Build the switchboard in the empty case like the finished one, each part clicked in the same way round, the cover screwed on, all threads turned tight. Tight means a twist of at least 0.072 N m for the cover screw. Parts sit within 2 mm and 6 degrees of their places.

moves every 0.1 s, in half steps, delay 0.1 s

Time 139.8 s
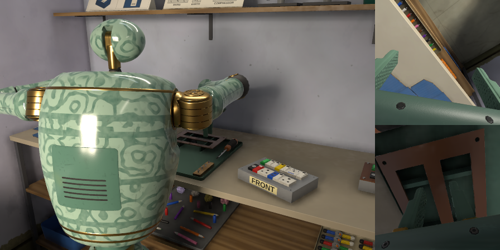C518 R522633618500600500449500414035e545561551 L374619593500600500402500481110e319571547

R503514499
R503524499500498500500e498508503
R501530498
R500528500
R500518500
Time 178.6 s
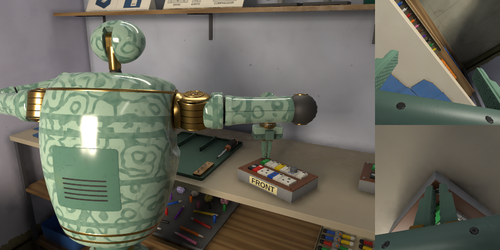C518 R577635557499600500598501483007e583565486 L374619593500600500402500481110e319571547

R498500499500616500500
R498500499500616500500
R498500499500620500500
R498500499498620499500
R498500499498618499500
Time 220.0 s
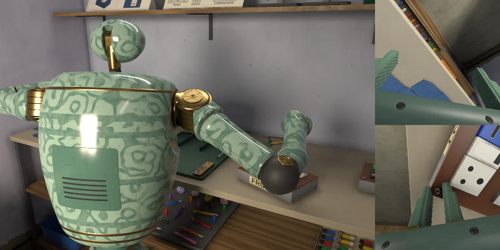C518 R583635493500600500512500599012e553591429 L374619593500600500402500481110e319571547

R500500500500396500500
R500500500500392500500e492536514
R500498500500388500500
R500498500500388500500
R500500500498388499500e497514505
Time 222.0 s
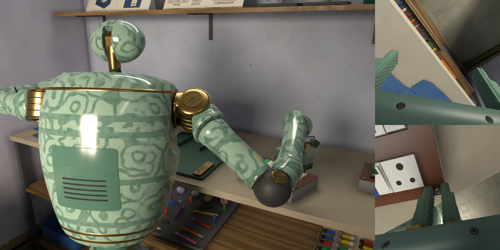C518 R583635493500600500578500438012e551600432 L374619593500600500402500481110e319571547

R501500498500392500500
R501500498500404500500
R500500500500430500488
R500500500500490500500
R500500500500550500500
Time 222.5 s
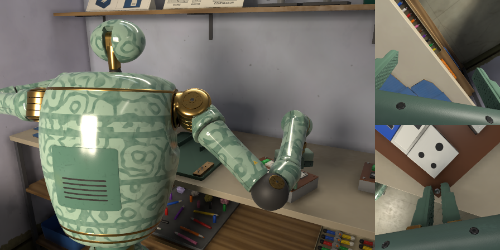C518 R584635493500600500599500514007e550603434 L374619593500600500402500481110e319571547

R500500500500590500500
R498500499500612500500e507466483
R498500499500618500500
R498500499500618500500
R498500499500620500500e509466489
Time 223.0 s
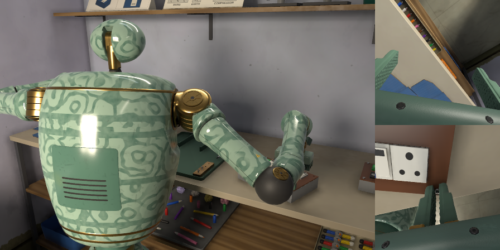C518 R584635493500600500571500430007e552594429 L374619593500600500402500481110e319571547

R498500499500620500500
R498500499502618501500e504478493
R497500501502618501500e502488497
R497500501499620502500e503496499
R497500501501620503500e501504503
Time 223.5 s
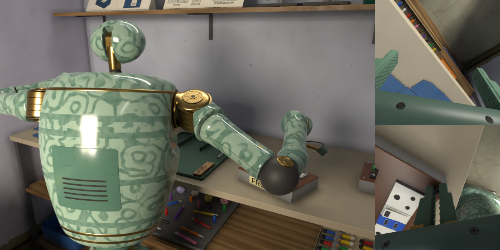C518 R584635493501600500467500406007e554589428 L374618593500600500402500481110e319571547

R499500502502618501500e500500500
R499500502500618500500e500502500
R499500502500620500500e500502500
R499500502502618501500e502496501
R499500502502620501500e497506498
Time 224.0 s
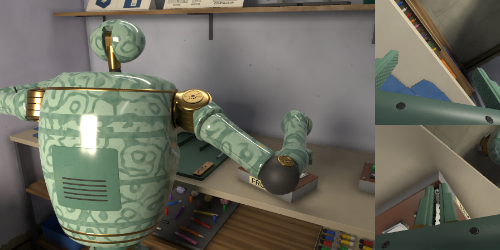C518 R584635493500600499401500489007e554589428 L374618593500600500402500481110e319571547

R499502502502618501500e498502499
R499502502500618500500e502498501
R499502502500616500500e501504503
R499502502502602501500e498502499
R499502502503580499500e497502498
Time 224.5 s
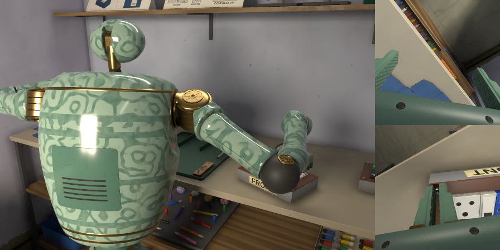C518 R583635493500600499445501584007e554588428 L374619593500600500402500481110e319571547

R500500500501546498500
hold
hold
hold
R500500500500470500510e497516505
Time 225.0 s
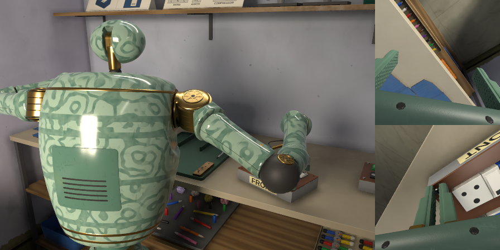C518 R583635493501600500471500596007e554588428 L374619593500600500402500481110e319571547

R500500500500436500505
R500500500500412500500e492532509
R500500500500396500500
R500500500500390500500e492536514
R500500500500388500500
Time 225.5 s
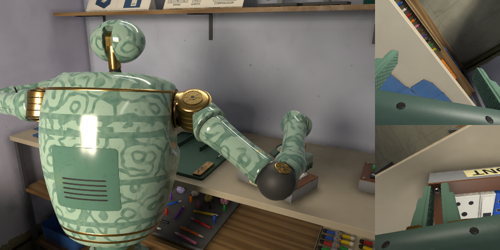C518 R584635493500600500415500553012e552597430 L374619593500600500402500481110e319571547

R500500500500388500500
R500500500498390499500
R500500500498390499500e502504505
R500498500500390500500e502492497
R501498498500390500500e501496498
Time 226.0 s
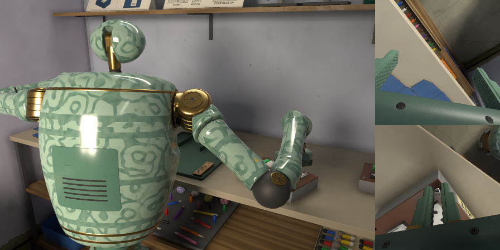C518 R583635493500600500412500453012e551600432 L374618593500600500402500481110e319571547

R501500498500390500500e500500500
R500500500500388500500e501502503
R500498500501390498500e500498500
R498498499501390498500e498500499
R498500499500390500500e499504502
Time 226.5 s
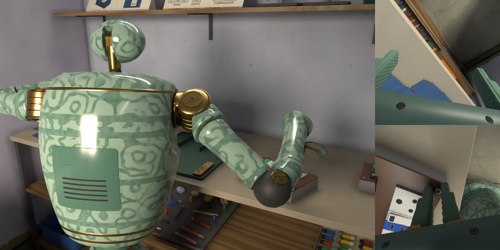C518 R584635493500600500497500400012e551600432 L374619593500600500402500481110e319571547

R500500500500390500500e499504502
R500500500500390500500e500500500
R501500498500388500500e500500500
R501500498500388500500e498502499
R500498500500388500500e499504502
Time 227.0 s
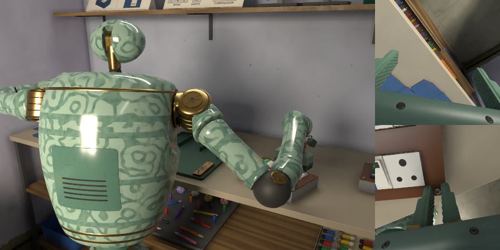C518 R584635493500600500585500447012e551601432 L374619593500600500402500481110e319571547

R500498500500392500500
R500500500500406500500
R500500500500430500488
R498500499500490500500
R498500499500550500500
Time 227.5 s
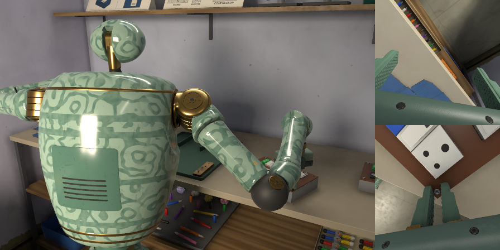C518 R584635493500600500597500525008e550604434 L374619593500600500402500481110e319571547

R498500499500590500500e506474485
R498500499500612500500
R498500499500620500500
R498500499500622500500e509462484
R498500499499620502500
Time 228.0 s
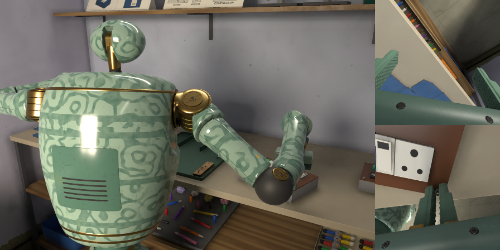C518 R584635493501600500579499439007e552595430 L374619593500600500402500481110e319571547

R498500499501622503500
R498500499502620501500e505472491
R497502501500622500500e502490497
R497502501499622502500e500502500
R497502501501620503500e500500500
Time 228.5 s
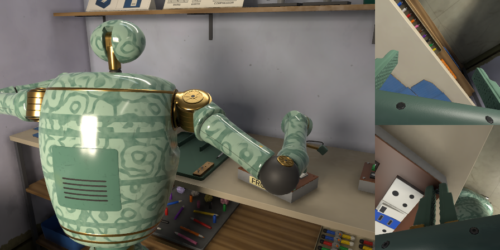C518 R584635493501600500479500402007e554589428 L374618593500600500402500481110e319571547

R497502501502622501500e500498500
R497502501500620500500e499506502
R497502501502620501500e500498500
R497502501502620501500e500498500
R499502502502620501500e497508501
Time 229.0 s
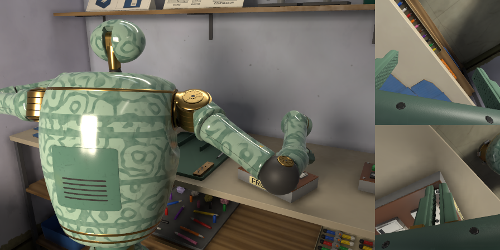C518 R584635493501600500403501477007e553589428 L374619593500600500402500481110e319571547

R499502502502620501500e501502503
R499502502502620501500e500500500
R499502502502620501500e499504502
R499502502502620501500e500500500
R499502502502616501500e501502503
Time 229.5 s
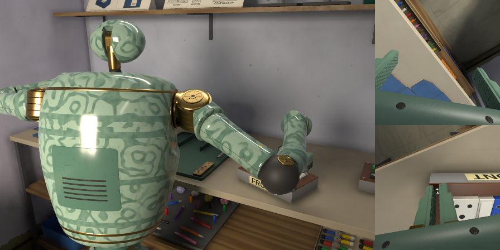C518 R584635493501600500437501578007e554589428 L374618593500600500402500481110e319571547

R499502502502602501500e500498500
R500502500502584501500e498500499
R500502500500548500500
R500502500500516500500
hold
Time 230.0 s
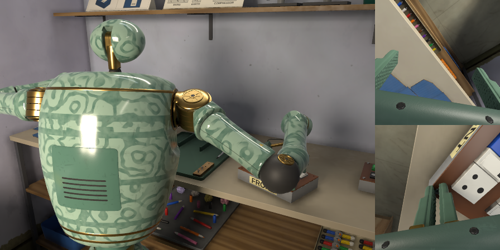C518 R583635493500600500503500600007e554588428 L374619593500600500402500481110e319571547

hold
R500500500
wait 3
R500500500500468500510
R500502500500434500505
R500502500500406500500e491536509
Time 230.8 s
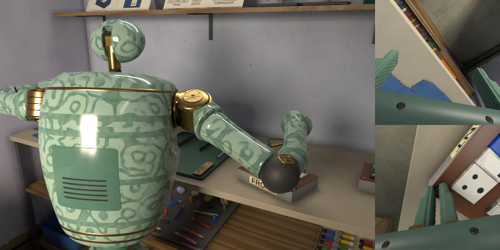C518 R583635493500600500487500599017e553590428 L374619593500600500402500481110e319571547

R500500500500390500500
R500498500500382500500e490538510
R501498498500382500500
R500500500500380500500e491536516
R500500500498382499500e496522511
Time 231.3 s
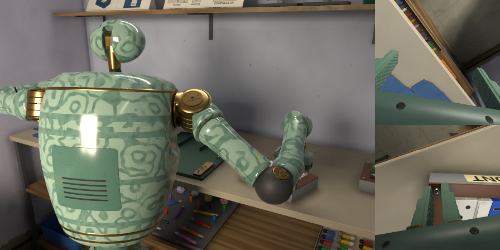C518 R584635493500600500408500538012e551600432 L374619593500600500402500481110e319571547

R500500500498382499500e500506504
R501498498500382500500e501496498
R501498498500382500500e502494497
R500500500500380500500e500502500
R500500500500382500500e499504502
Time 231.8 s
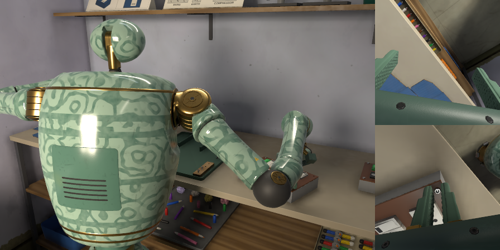C518 R584635493500600500426500433012e551601432 L374619593500600500402500481110e319571547

R498498499501384498500e498500499
R498498499501382498500e499496497
R500500500500382500500e500500500
R501500498500382500500e501500503
R500500500500380500500e500502500
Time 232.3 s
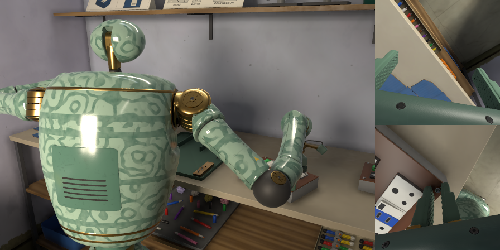C518 R583635493500600500528500404012e551601432 L374619593500600500402500481110e319571547

R500498500500382500500e500502500
R500498500500380500500e500500500
R501498498500382500500e498502499
R501500498500386500500
R500500500500398500500
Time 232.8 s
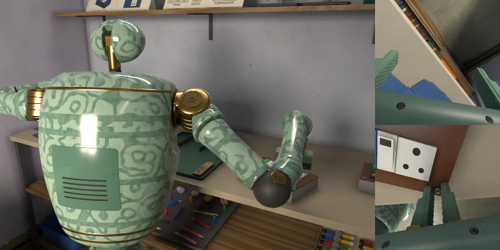C518 R584635493500600500599500483012e550602433 L374619593500600500402500481110e319571547

R500500500500424500488
R498500499500486500500
R498500499500550500500
R498500499500592500500
R498500499500612500500
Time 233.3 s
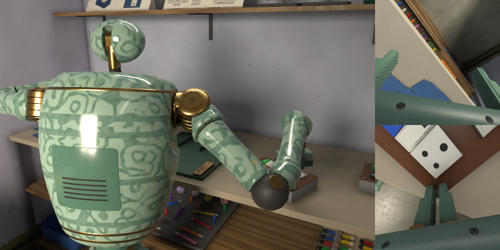C518 R584635493500600500600500500007e551601432 L374619593500600500402500481110e319571547

R498500499500620500500e509464484
R498500499500622500500
R498500499500622500500
R498500499502620501500e509460489
R498500499501620503500e505482496
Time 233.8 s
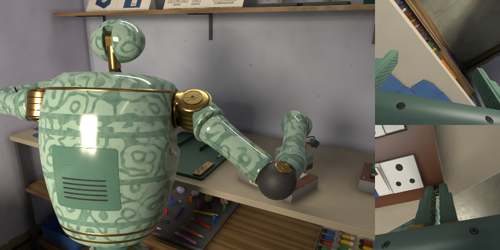C518 R584635493501600500544500410007e553590428 L374619593500600500402500481110e319571547

R497500501499620502500e507486499
R497500501500622500500e501496498
R497500501502622501500e497504498
R497500501502622501500e500500500
R497500501502620501500e501500503
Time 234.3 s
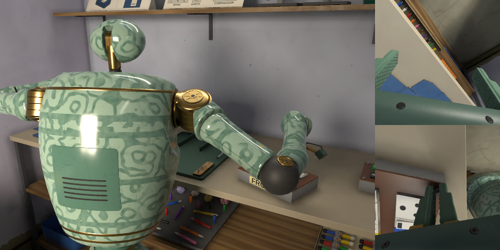C518 R584635493501600500439500421007e553589428 L374618593500600500402500481110e319571547

R497500501502622501500e500498500
R497500501502622501500e502496501
R499498502502620501500e499506502
R499498502502620501500e501502503
R499498502502622501500e502498501
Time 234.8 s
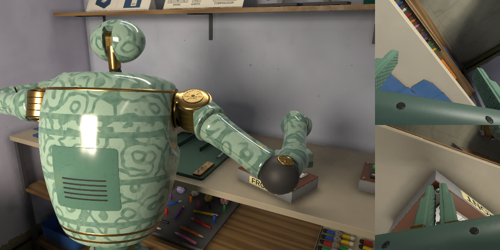C518 R584635493501600500402501521007e553589428 L374619593500600500402500481110e319571547

R499498502502618501500e498504499
R499498502502602501500e500500500
R499498502502580501500e502496501
R499498502500546500500
hold
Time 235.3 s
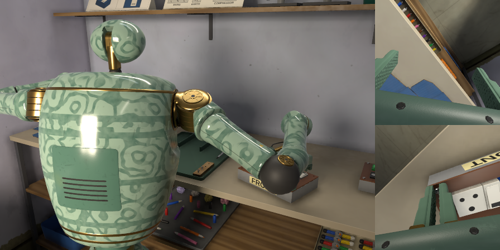C518 R584635493500600500457500590007e554588428 L374618593500600500402500481110e319571547

hold
hold
R500500500500500500500
hold
hold
hold
R500500500500500500500
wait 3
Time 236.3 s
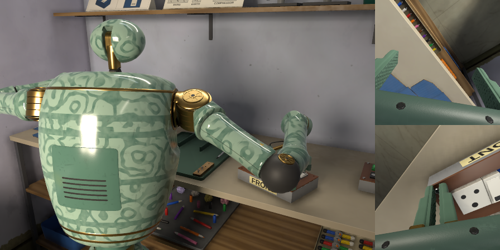C518 R584635493500600499461501592007e554588428 L374619593500600500402500481110e319571547

R500500500500496500510
R500500500503476499505
R500498500503456499500
R498498499500438500500e496520507
R500500500498426499500
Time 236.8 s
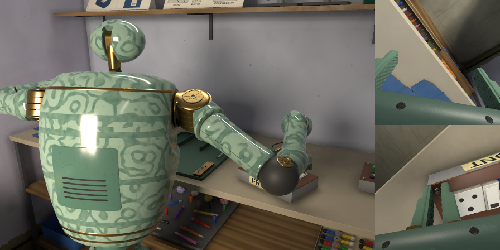C518 R583635493500600500435500576012e553591428 L374619593500600500402500481110e319571547

R500500500500432500500
R500500500500450500488
R501500498500490500500e498508503
R501500498500528500500e502496501
R501500498500556500500
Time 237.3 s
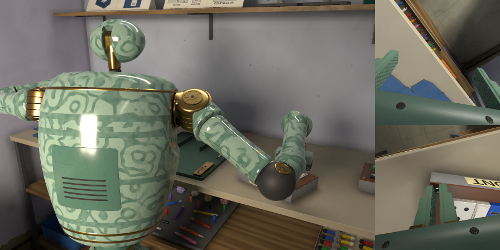C518 R583635493500600500418500557007e552593429 L374618593500600500402500481110e319571547

R499500497500566500500
R499500497500562500500e505480496
R499500497500550500500
R499500497500530500500
hold
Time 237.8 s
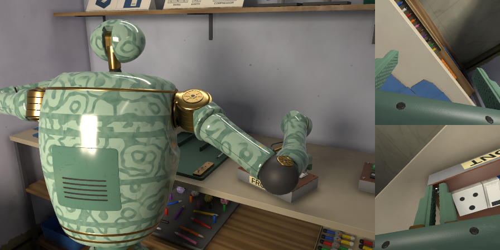C518 R584635493501600500453500588007e553589428 L374619593500600500402500481110e319571547

hold
R499500497499538502500e502498501
R499500497500576500500e501500503
R499500497500596500500e499504502
R499500497500602500500e498502499
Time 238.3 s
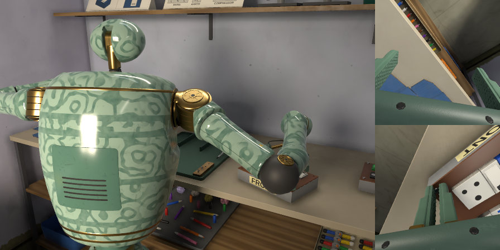C518 R583635493501600500498500600007e553589428 L374619593500600500402500481110e319571547

R501500498500586500500
R501500498500562500500
R501500498500534500500
hold
R499500497500502500500
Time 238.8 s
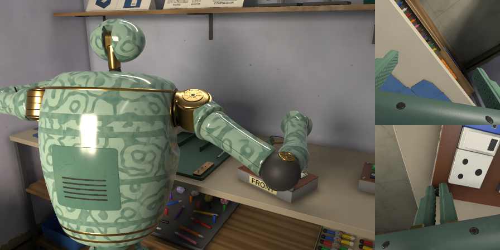C518 R584635493500600500545500589007e554586427 L374619593500600500402500481110e319571547

hold
R499500497500506500500
R498500499500532500500e501494498
R499500497500558500500
R501500498499562502500
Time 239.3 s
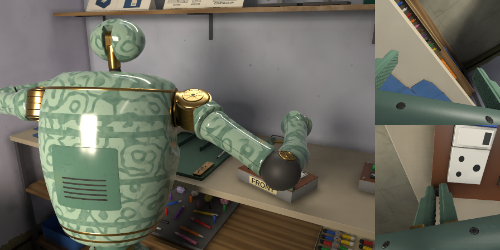C518 R584635493501600501564499576007e554585427 L374619593500600500402500481110e319571547

R499500497499550502500e506486501
R499500497500528500500
R498500499500510500500
hold
hold
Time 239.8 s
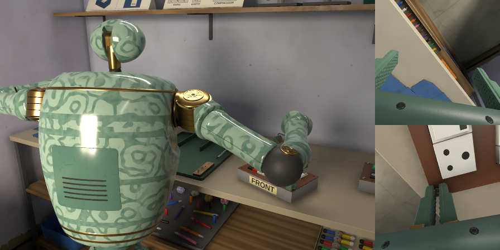C518 R584635493500600500581500559007e555583427 L374618593500600500402500481110e319571547

R498500499500500500510
R499500497500500500505
hold
hold
R500496500
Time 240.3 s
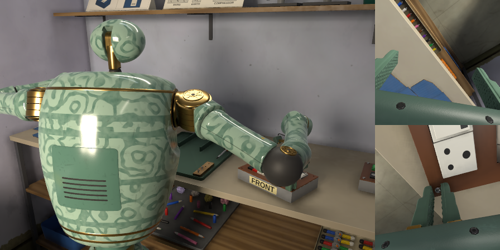C518 R583635492500600500581500559012e555583426 L374619593500600500402500481110e319571547

R499482502e502502501
R500466500e504502505
R500458500e506494501
R500460500
R500476500
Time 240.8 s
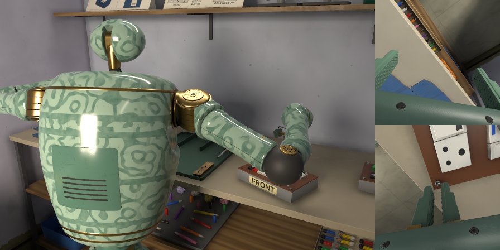C518 R583627493500600500581500559012e556581427 L374618593500600500402500481110e319571547

hold
hold
hold
B499500500
B491497500
B476493500
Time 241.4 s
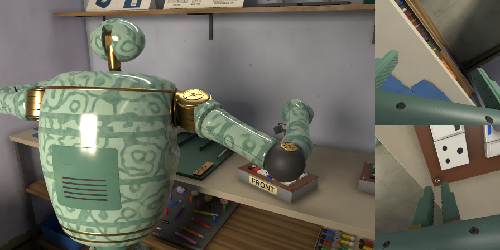C518 R583626493500600500581500559012e556580425 L374619593500600500402500481110e320571545

B463489500
B457487500
B462489500
B475493500
hold
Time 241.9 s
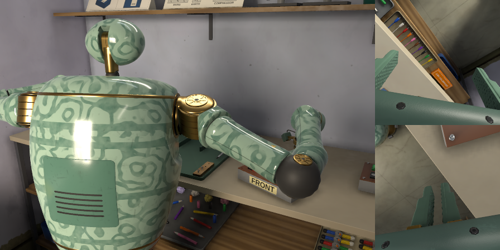C518 R586626472500600500581500559012e558580406 L376618572500600500402500481110e321571526

hold
hold
hold
hold
hold
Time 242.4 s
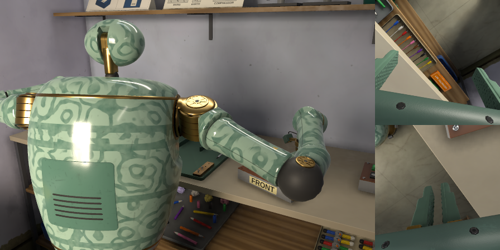C518 R586626472500600500581500559012e558580406 L376618572500600500402500481110e321571526

hold
hold
R498500512500496500500
R495500529500490500500
R489498553500476500500
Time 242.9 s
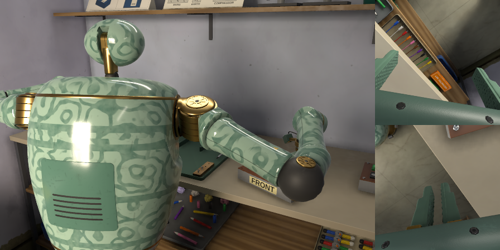C518 R585626474500600500579500561012e560580408 L376618572500600500402500481110e321571526

R480498573500458500500
R468498594500436500500e559500574
R457500609500418500503e566492592
R448498613500408500500e564480602
R438498610502402501500
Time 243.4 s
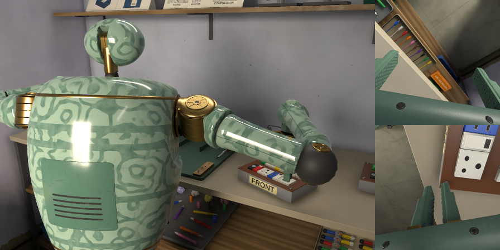C518 R577626498500600499535501594012e577577429 L376619572500600500402500481110e321571526

R432496602502400501500
R425498598502396501505
R420498590502396501500
R414498585502398501500
R405498580502396501500e494434630
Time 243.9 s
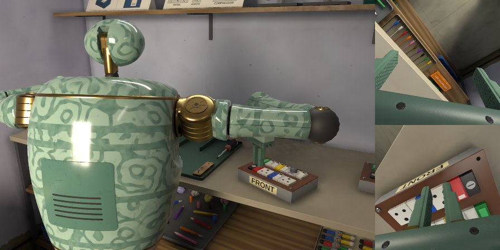C518 R557626525501600499444501583017e585560463 L376619572500600500402500481110e321571526

R399500574501396503500e478442630
R391500567501398503500e465444632
R389500559501404503500e451452624
R394508546501416503500e445462611
R404514536501430503500e446478593
